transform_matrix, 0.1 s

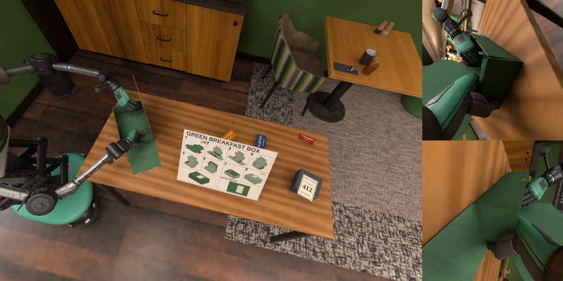R 710 -117 21, 74 0 -68, -10 99 -10, 0, tips 15 38 123, 19 51 124, 4 51 124, -13 49 120, -28 50 109. L 695 120 34, 59 0 -81, 4 100 3, 3, tips 15 -41 123, 20 -60 124, 4 -58 125, -12 -59 120, -28 -58 108. Base. Camera 792 -729 1065, 23 43 -87, 94 -32 9
right matrix: -0.671 -0.096 0.735 0.710 -0.140 0.990 0.001 -0.117 -0.728 -0.102 -0.678 0.021; gripper: 0.000; thumb: 0.015 0.038 0.123; index: 0.019 0.051 0.124; middle: 0.004 0.051 0.124; ring: -0.013 0.049 0.120; little: -0.028 0.050 0.109
left matrix: -0.805 0.039 0.592 0.695 0.047 0.999 -0.002 0.120 -0.592 0.027 -0.806 0.034; gripper: 0.003; thumb: 0.015 -0.041 0.123; index: 0.020 -0.060 0.124; middle: 0.004 -0.058 0.125; ring: -0.012 -0.059 0.120; little: -0.028 -0.058 0.108
base: 0.000 0.000 0.000

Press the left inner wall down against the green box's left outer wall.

right matrix: -0.675 -0.095 0.732 0.711 -0.139 0.990 0.000 -0.119 -0.725 -0.102 -0.681 0.015; thumb: 0.014 0.038 0.123; ring: -0.012 0.050 0.120
left matrix: -0.809 0.035 0.587 0.696 0.047 0.999 0.005 0.124 -0.586 0.031 -0.810 0.027; gripper: 0.000; thumb: 0.019 -0.060 0.115; index: 0.020 -0.048 0.119; middle: 0.004 -0.044 0.117; ring: -0.012 -0.058 0.120; little: -0.027 -0.059 0.108
